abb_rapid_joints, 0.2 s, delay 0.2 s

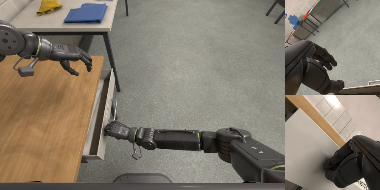R joints 35 20 -95 88 52 19 -14, 336 164 723, 18 74 -64, 16 62 77, 0, tips 10 30 102, 18 38 104, 3 40 105, -10 42 102, -23 44 92. L joints 71 73 -65 118 102 -55 -25, 466 210 991, 13 -9 -99, -43 89 -14, 30, tips 12 -18 105, 17 -60 105, 3 -61 106, -10 -61 102, -23 -62 92. Torso joints 675. Base. Head 0 55. Camera 125 1 1334, 57 0 -82, 0 -100 0
T_ROB_R: MoveAbsJ [35.5,19.9,-95.1,87.6,51.8,18.7,-14.2], vmax, fine, tool0;
T_ROB_R: g_MoveTo 0.0;
T_ROB_R: Set_thumb [10.2,29.9,101.8];
T_ROB_R: Set_index [18.2,37.9,104.1];
T_ROB_R: Set_middle [3.2,40.2,104.5];
T_ROB_R: Set_ring [-10.4,42.4,102.3];
T_ROB_R: Set_little [-22.8,44.2,92.1];
T_ROB_L: MoveAbsJ [71.2,73.3,-64.9,118.5,101.6,-54.9,-24.8], vmax, fine, tool0;
T_ROB_L: g_MoveTo 29.6;
T_ROB_L: Set_thumb [12.1,-18.3,104.6];
T_ROB_L: Set_index [17.5,-60.3,105.3];
T_ROB_L: Set_middle [3.4,-60.7,105.7];
T_ROB_L: Set_ring [-10.4,-60.8,102.2];
T_ROB_L: Set_little [-23.1,-62.4,91.7];
Set_torso [674.8];
Set_base [0.0,0.0,0.0];
Set_head [0.1,55.1];

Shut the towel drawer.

T_ROB_R: MoveAbsJ [35.3,19.3,-94.8,87.3,51.9,18.3,-14.4], vmax, fine, tool0;
T_ROB_R: g_MoveTo 0.3;
T_ROB_R: Set_thumb [14.5,53.5,89.7];
T_ROB_R: Set_index [17.2,26.8,98.0];
T_ROB_R: Set_middle [4.4,34.1,100.5];
T_ROB_R: Set_ring [-10.4,42.5,102.3];
T_ROB_R: Set_little [-23.6,45.1,92.1];
T_ROB_L: MoveAbsJ [71.1,73.3,-64.9,118.5,101.7,-54.9,-24.9], vmax, fine, tool0;
T_ROB_L: g_MoveTo 29.5;
T_ROB_L: Set_thumb [12.2,-18.6,104.6];
T_ROB_L: Set_index [17.4,-59.7,105.2];
T_ROB_L: Set_ring [-10.4,-60.7,102.1];
T_ROB_L: Set_little [-23.2,-62.2,91.7];
Set_head [0.1,55.0];
